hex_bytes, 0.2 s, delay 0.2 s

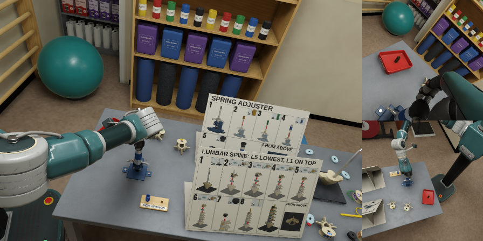R -42 666 586, 0 100 0, -9 0 100, 28, tips 15 25 124, 24 67 126, 5 69 125, -10 43 56, -22 42 51. Base. Camera 846, 11 67 73, 99 -16 0

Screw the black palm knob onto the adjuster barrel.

7FE7FD8058027F366BA668007E78037F882180480181F805800800800800800800800800800
